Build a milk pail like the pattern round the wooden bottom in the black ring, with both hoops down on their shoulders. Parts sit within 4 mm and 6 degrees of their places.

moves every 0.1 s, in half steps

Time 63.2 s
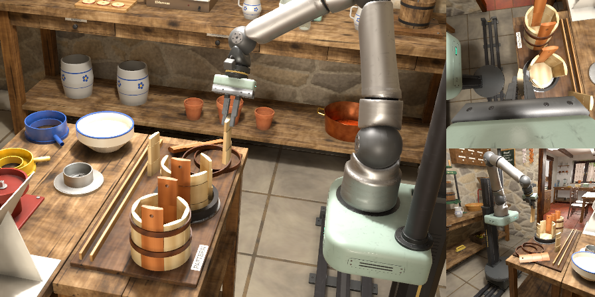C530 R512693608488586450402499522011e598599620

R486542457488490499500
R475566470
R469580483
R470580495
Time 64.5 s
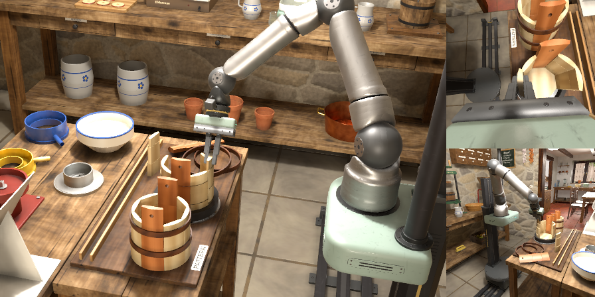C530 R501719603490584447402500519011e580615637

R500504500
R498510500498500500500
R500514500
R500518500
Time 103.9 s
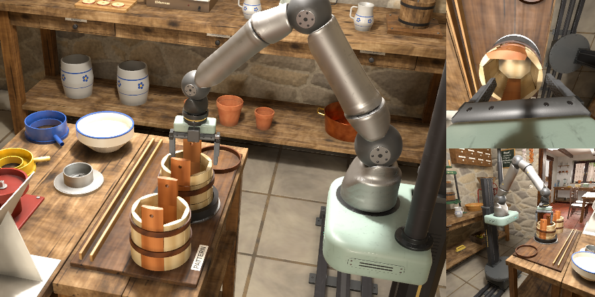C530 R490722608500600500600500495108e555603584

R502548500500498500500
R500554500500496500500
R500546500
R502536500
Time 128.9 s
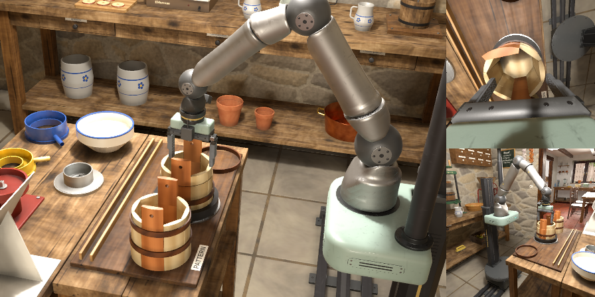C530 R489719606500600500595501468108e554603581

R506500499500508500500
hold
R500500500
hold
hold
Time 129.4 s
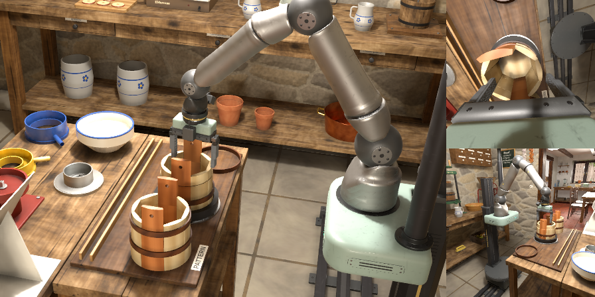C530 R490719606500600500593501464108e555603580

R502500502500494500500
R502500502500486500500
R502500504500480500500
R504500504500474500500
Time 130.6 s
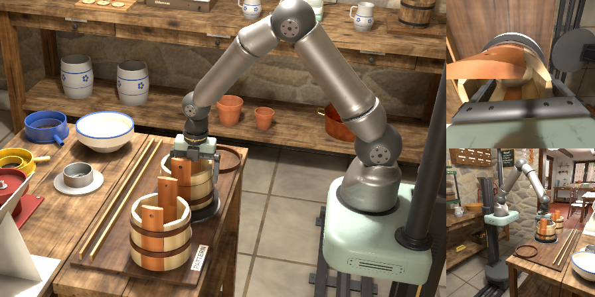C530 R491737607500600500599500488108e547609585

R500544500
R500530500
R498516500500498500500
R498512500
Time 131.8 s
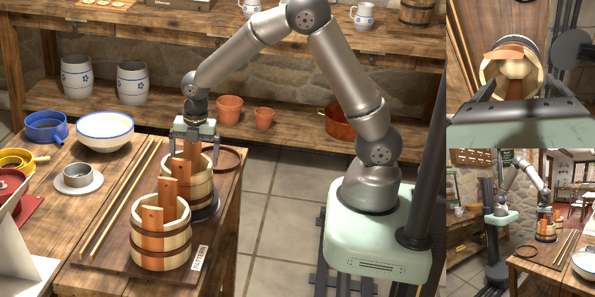C530 R490720608500600500599500487108e554603583

R465488507500514500500
R455498510500518500500
R459502508500516500500
R471500505500512500500
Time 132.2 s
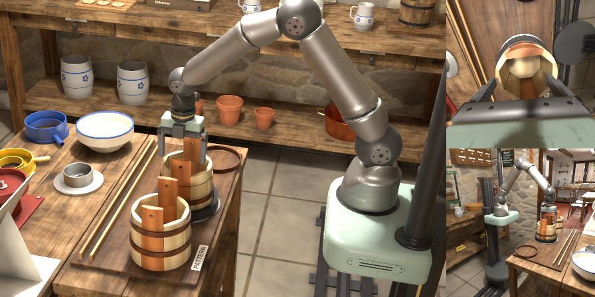C530 R481719609500600500597500475108e549607582

R484500503
hold
hold
hold
R502488504500504504500
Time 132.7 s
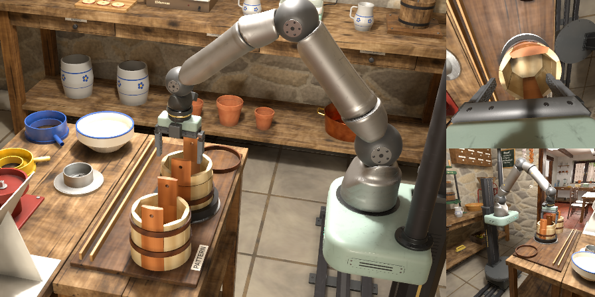C530 R480720609500600500596500474108e548608582

R505476509501510508496
R514464521503516512500
R519456534505520516485
R532456549502524520500
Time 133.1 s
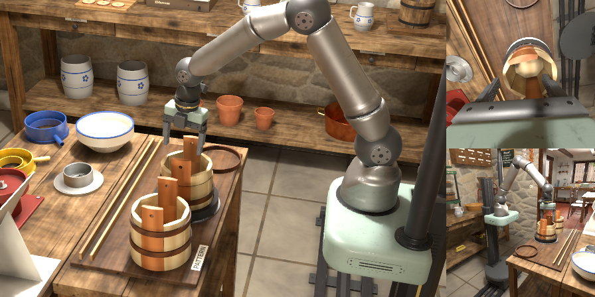C530 R482712614491600503592510463089e556602582

R541464558500528520484
R548478569501530516500
R552490573499530514483
R555508575495532510500
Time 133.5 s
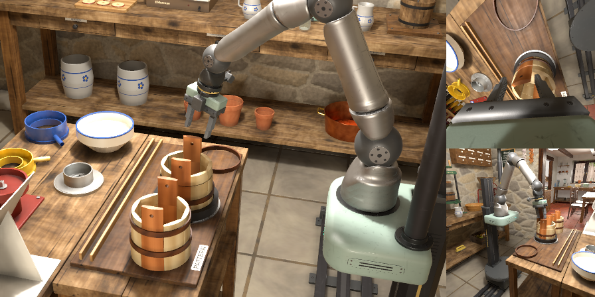C530 R493707629478597506580521443056e567596586

R558524574493532505482
R554542569494532501500
R551556563492532499492
R541568552490532495500
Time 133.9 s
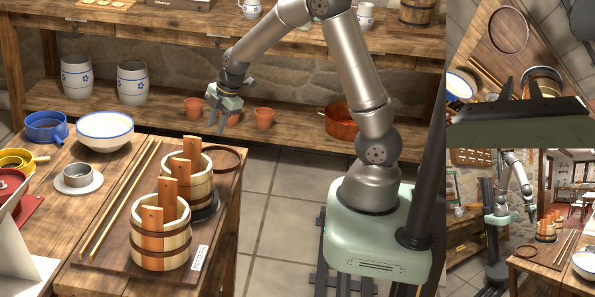C530 R505715644477597506563519424030e566598593

R534578541491532489500e456536542
R528582529491530485500e446542537
R522580520491528483500
R513574511493524483500
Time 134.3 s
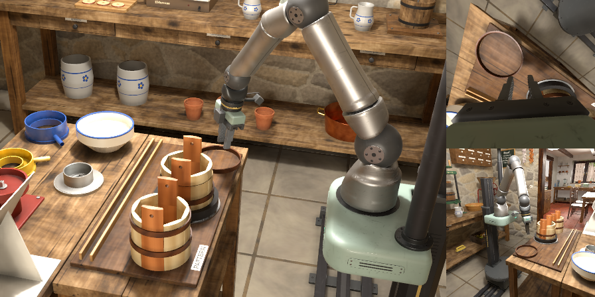C530 R511733651489599503544508411030e554607601

R510564505493522483500
R506546501495516486500
R502530500499510490500
R502514500
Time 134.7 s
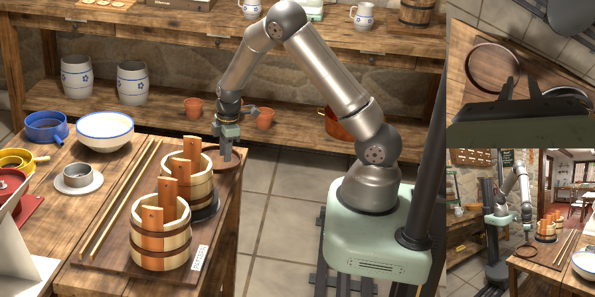C530 R513744652500600500533500406030e544616603

hold
hold
R500500500
R500502500
R500514500
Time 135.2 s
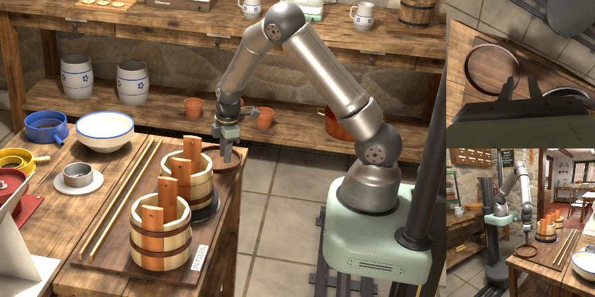C530 R513745652500600500533500405030e544616603

R500526502
R500536502
R500538500
R500534500
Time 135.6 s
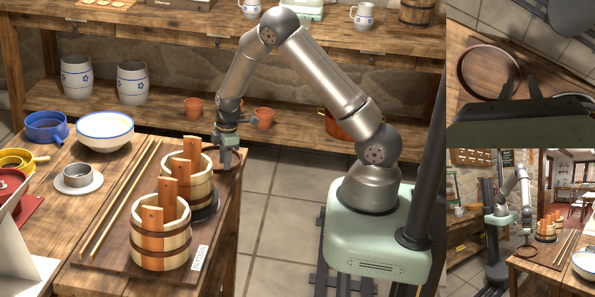C530 R513752652500600500533500405030e541621606

R500528500500500500470
R500516500
R500506500
hold
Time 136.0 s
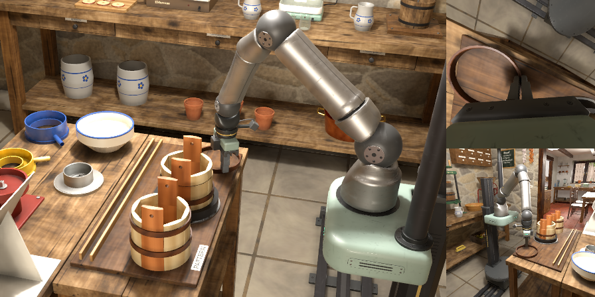C530 R513755652500600500533500405004e539623607

hold
R500486500
R500464500
R500434498
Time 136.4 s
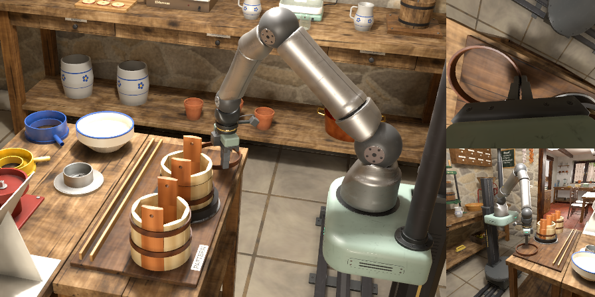C530 R513750652500600500533500405004e541621606

R498416496
R497412492500500502500
R497420490504500504500
R495432489509498511500
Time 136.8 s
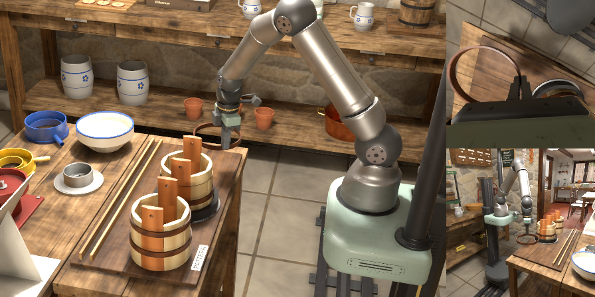C530 R512731650497600502533503406004e549610597

R491444487514494517500
R486444483520492522500
R482440472522492524500
R480436458522492524500
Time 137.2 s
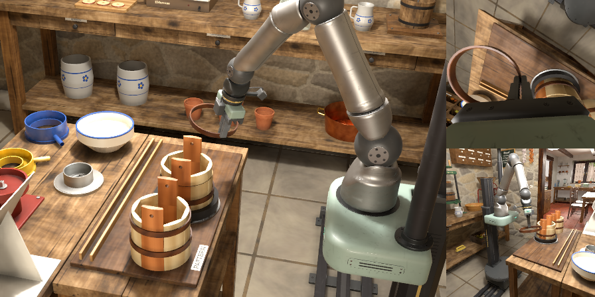C530 R509718645479596517536523410004e562599589

R477434446522492522500
R472440429520492518500
R471450417517492512500e557478447
R472460411510492501500e542486458
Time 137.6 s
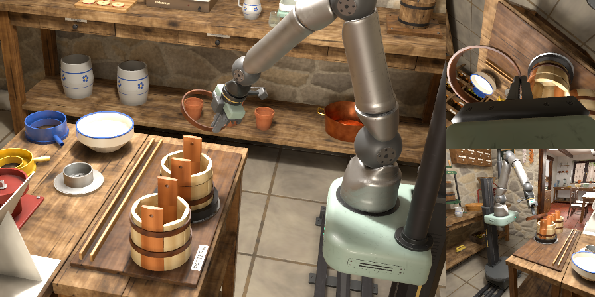C530 R503706629467590528538540416004e577592577

R472468407505492492500e526492462
R473478401499492484500
R477484401494494477500
R480490408488494473500
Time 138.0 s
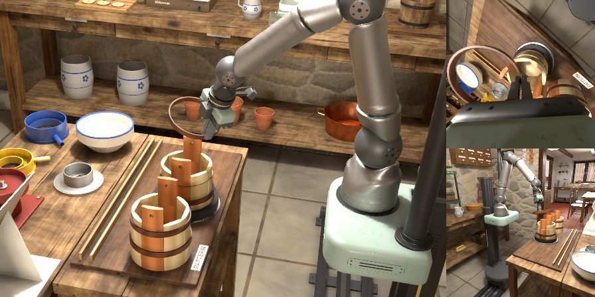C530 R498701607478594525548532418004e580592569

R484498414485494470500
R486506430483496470500
R491514447484496474500
R495516465488496483500
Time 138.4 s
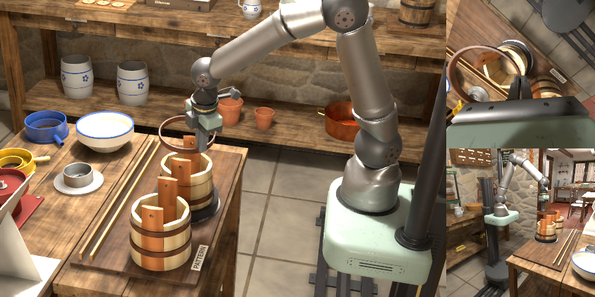C530 R495703593498599513555512417004e571595565

R500512482493498489500
R501506492497500494500
R500504498
hold
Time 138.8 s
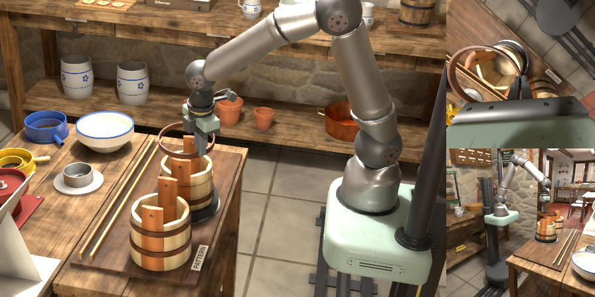C530 R495704591502599510556508417004e567597564

R500500500500500500500
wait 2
R500516502
R502530504
R501532506498502500500
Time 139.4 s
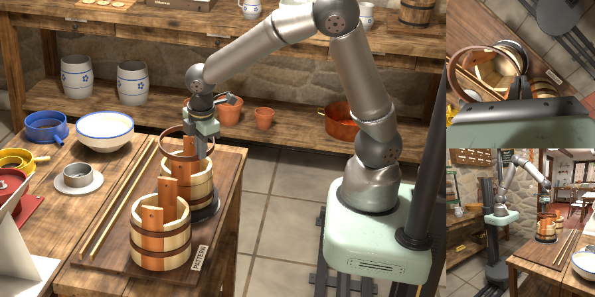C530 R495707592502599510556508417004e565598564

R501526508494502501500
R501526506490500503500
R502530502488500503500
R502538500488500501500
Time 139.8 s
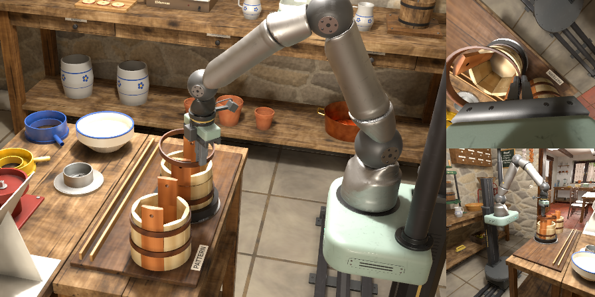C530 R495713593500600504555504417005e562599566

R500540502492500501500
R502526500494500499500
hold
hold
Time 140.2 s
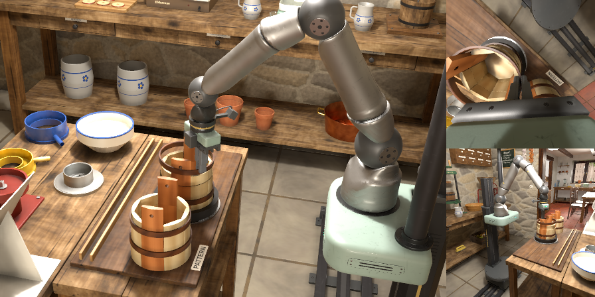C530 R495718593500600500556500417004e559600568

R502506500501502494500
R502510498501504490500
R502510498499502492500
R502506498
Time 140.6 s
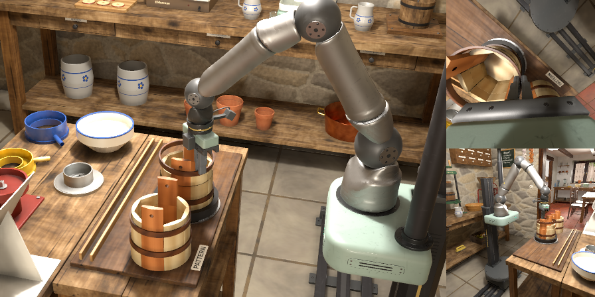C530 R496719593504600501555499416005e557602567

R500504496
R501502494
hold
hold
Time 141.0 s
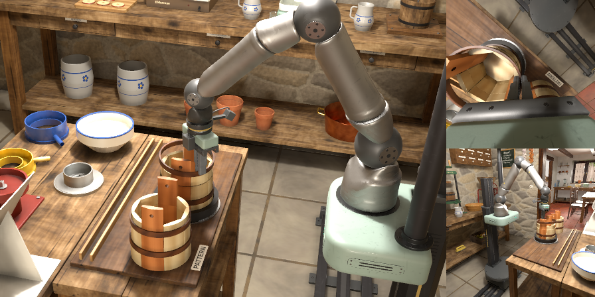C530 R495720592504600501555499416005e557602567

R501496494493502491500
R501492494487502487500
R500502496491500491500
R502516496
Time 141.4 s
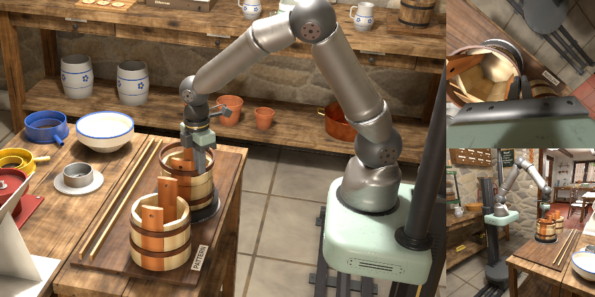C530 R495719592509599496553491416005e555603568

R502520496500500498500
R502516496
R502520496500498498500
R502524496
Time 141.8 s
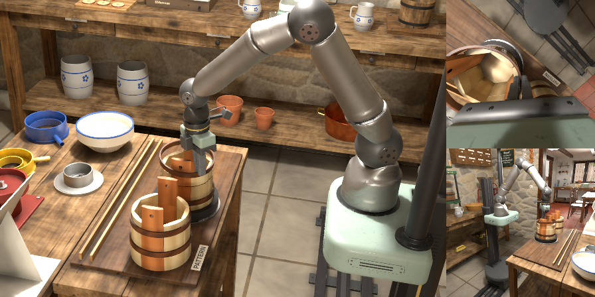C530 R495720592509600497553492416005e554604567

hold
R503524494500500498500
hold
hold
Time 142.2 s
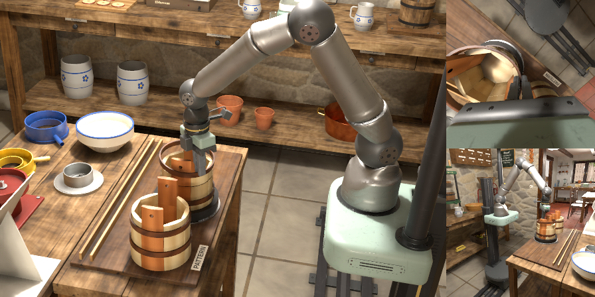C530 R495720592509600498553493416005e554604567

R502502496494498497500
R500486498492498499500
R500482498
hold
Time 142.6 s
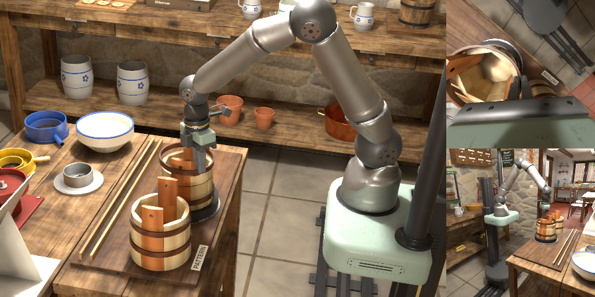C530 R495718592509599495554491416004e555603568

hold
hold
R502502498505498494500
R504506498509496493500
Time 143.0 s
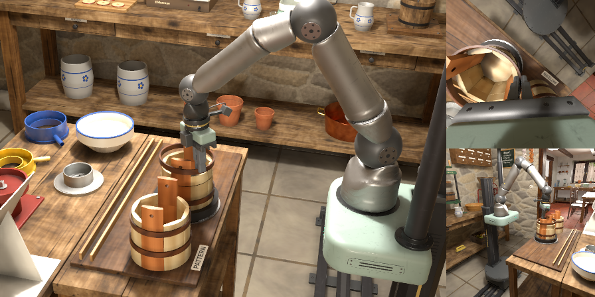C530 R496718592510599497554491416004e555603567

R502514496507496495500
R502520496502498496500
R500520498502500498500
R500516498
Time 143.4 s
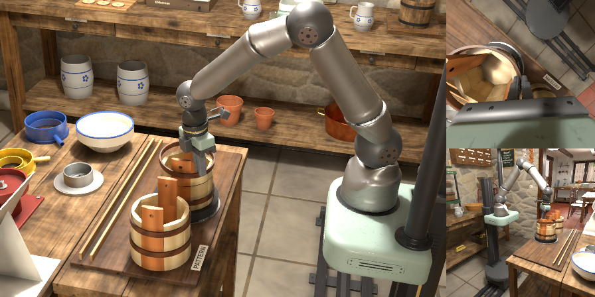C530 R496721591513599501555494417005e553604565

R500514502502500500500
R500514504
hold
hold
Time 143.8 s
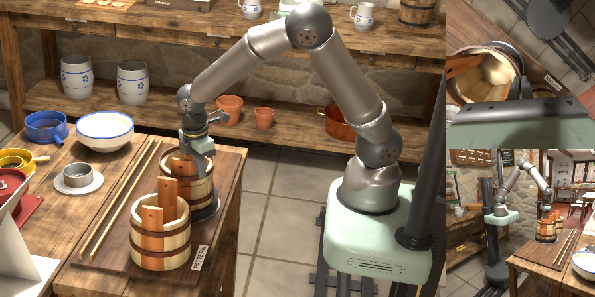C530 R496722591513599503555495417005e552605564

R500510504498500498522
hold
hold
R502512500500500500500
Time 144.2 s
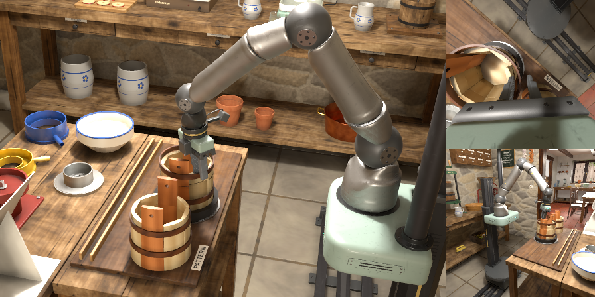C530 R496722591513599502555495417026e552605565

R502502502500498500507
R502484504498496498500
R499468510498494500509
R497464514500490502500
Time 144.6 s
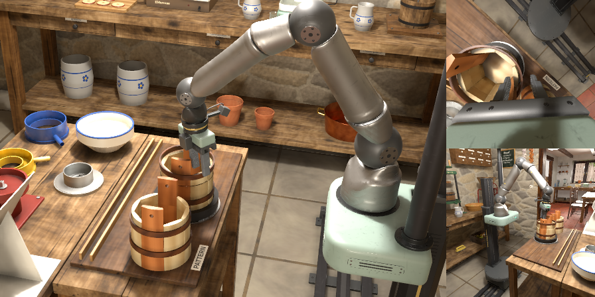C530 R496717593512599502558495419042e554604565

R492474519498484502511
R490490527498476502500
R487498535498470504513
R486500539497466506500
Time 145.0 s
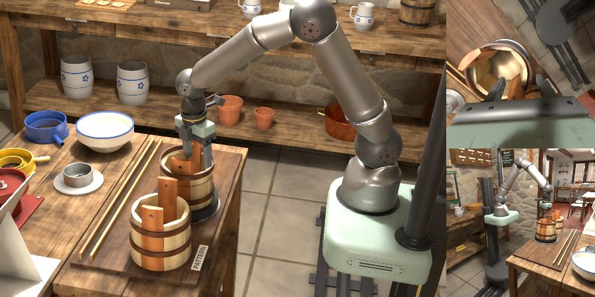C530 R493715599509600503573495432066e555603569

R486500541495464506514
R486500541495464506500
R484500541497464506513
R484498541497464506500
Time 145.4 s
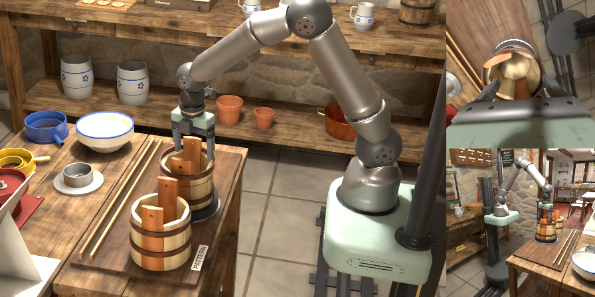C530 R490715608504600502589497455093e554603575

R486500539497464506512
R487500537497466506500
R489500531498472504505
R492500521498480502500
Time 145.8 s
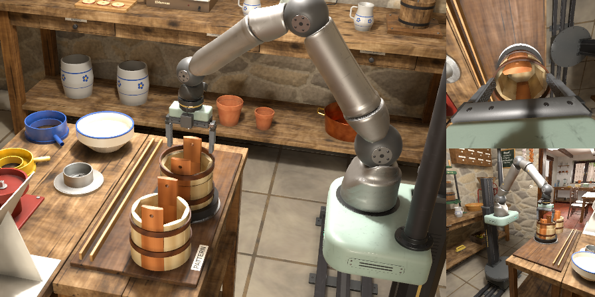C530 R487715616501600500597499478110e553604581

R495500512498488502500
hold
R500500502
R500500500
hold
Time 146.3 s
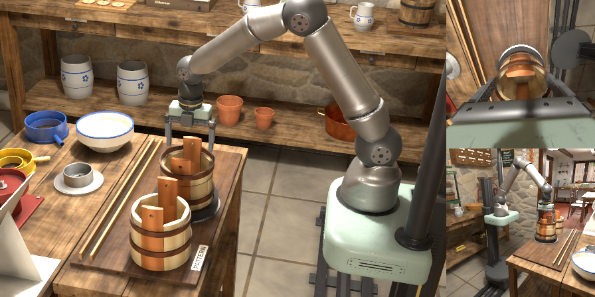C530 R487715617500600500598500481110e553604583

R500506500
R500514500
R500518500
R502514500
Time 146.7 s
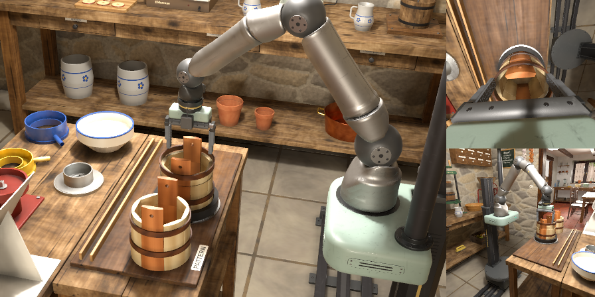C530 R487717617500600500598500481110e551605583

R502508504
R501504506
R501506506
R502510504
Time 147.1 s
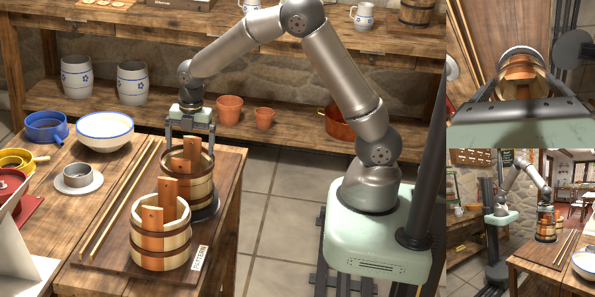C530 R487718618499600500598501481110e551605583

R502514502
R500512500
R502510500
R500512498
